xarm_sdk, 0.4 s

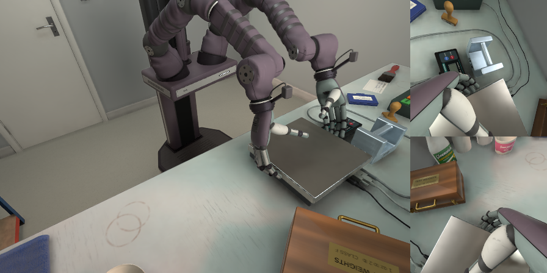R 822 -241 99, 54 49 -69, -1 -81 -59, 114, tips 15 -25 137, 21 110 140, 4 104 141, -13 105 137, -28 111 118. L 837 -54 109, 41 -76 -50, -30 -63 72, 114, tips 15 25 137, 21 -110 140, 4 -105 141, -13 -107 137, -28 -111 118. Camera 1039 -691 551, -62 46 -63, 64 76 -7
right.set_servo_cartesian([821.7, -241.1, 99.1, -139.4, -25.5, -20.8])
right.set_gripper_position(850)
right.move_thumb(15.1, -24.8, 137.2)
right.move_index(20.7, 109.9, 140.4)
right.move_middle(3.6, 104.2, 141.0)
right.move_ring(-12.9, 105.0, 137.0)
right.move_little(-28.1, 111.1, 118.1)
left.set_servo_cartesian([836.7, -53.5, 109.4, 124.9, -29.3, 9.3])
left.set_gripper_position(850)
left.move_thumb(15.2, 24.8, 137.3)
left.move_index(21.1, -109.6, 140.3)
left.move_middle(4.1, -105.1, 140.8)
left.move_ring(-12.6, -106.7, 137.1)
left.move_little(-28.0, -111.1, 118.1)

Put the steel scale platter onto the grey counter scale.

right.set_servo_cartesian([810.9, -245.0, 156.7, -137.7, -25.4, -21.4])
right.set_gripper_position(847)
right.move_thumb(15.1, -24.4, 137.4)
right.move_index(20.6, 109.8, 140.5)
right.move_middle(3.5, 102.2, 141.4)
right.move_ring(-12.8, 101.8, 137.8)
left.set_servo_cartesian([826.8, -43.1, 167.8, 123.2, -28.7, 9.6])
left.set_gripper_position(847)
left.move_thumb(15.3, 24.6, 137.4)
left.move_index(21.1, -109.4, 140.3)
left.move_middle(3.2, -101.4, 141.7)
left.move_ring(-12.6, -108.6, 136.3)
left.move_little(-28.1, -111.1, 118.1)
